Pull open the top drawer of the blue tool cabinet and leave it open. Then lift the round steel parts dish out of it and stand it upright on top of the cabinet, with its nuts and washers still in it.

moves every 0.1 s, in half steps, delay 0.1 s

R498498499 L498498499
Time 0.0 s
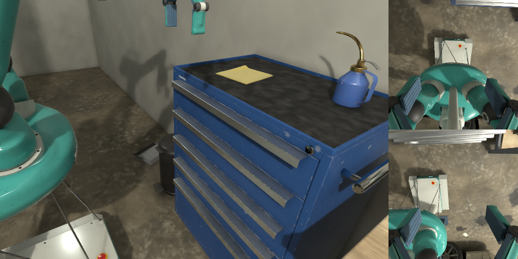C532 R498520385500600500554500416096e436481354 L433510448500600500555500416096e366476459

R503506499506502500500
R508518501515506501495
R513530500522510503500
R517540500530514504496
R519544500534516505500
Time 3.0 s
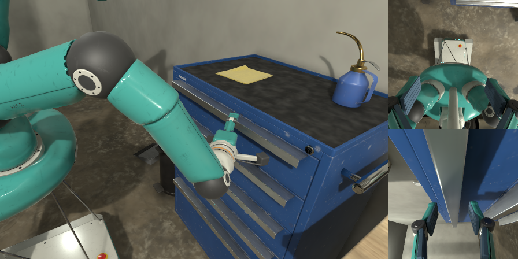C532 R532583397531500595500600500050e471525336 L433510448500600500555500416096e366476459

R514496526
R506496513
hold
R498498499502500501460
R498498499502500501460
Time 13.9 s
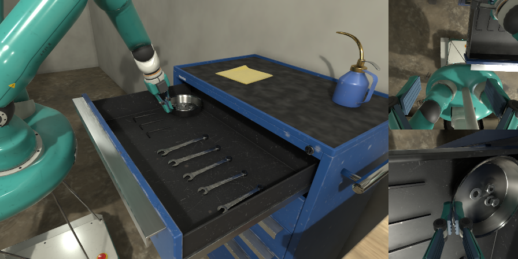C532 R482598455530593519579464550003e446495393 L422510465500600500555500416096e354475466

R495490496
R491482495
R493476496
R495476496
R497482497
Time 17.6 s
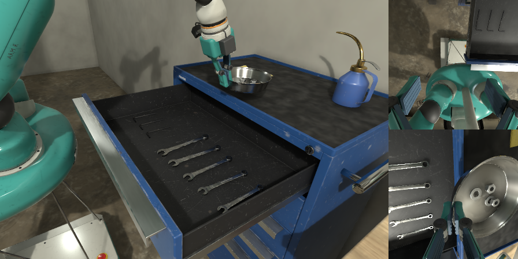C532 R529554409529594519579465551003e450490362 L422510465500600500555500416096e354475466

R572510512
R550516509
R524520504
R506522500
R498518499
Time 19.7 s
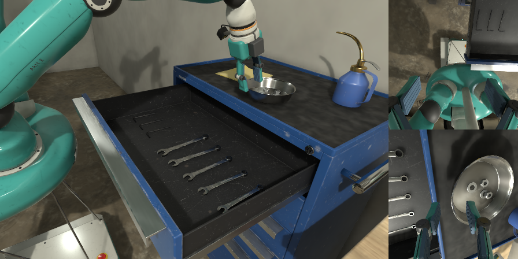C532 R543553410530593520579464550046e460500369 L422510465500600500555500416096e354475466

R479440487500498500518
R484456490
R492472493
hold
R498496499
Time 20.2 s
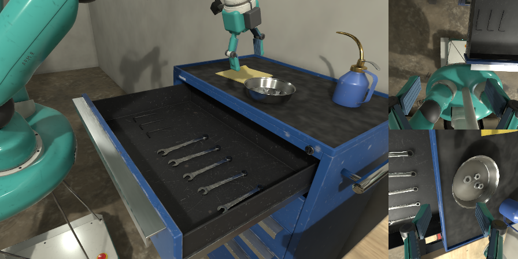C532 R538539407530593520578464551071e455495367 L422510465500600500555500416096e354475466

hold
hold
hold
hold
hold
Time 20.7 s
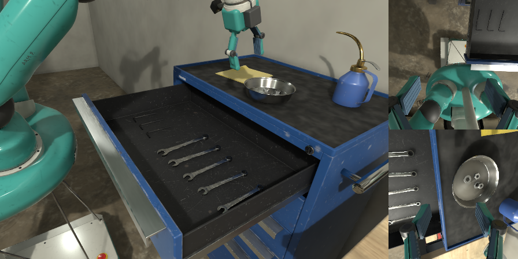C532 R538539407530593520578464551071e455495367 L422510465500600500555500416096e354475466

hold
hold
hold
hold
hold
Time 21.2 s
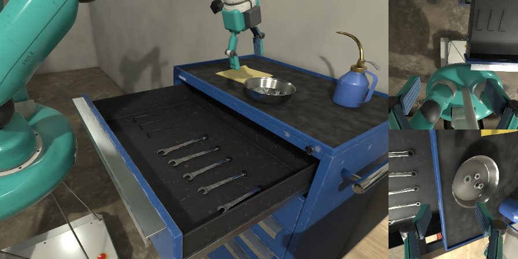C532 R538539407530593520578464551071e455495367 L422510465500600500555500416096e354475466

done
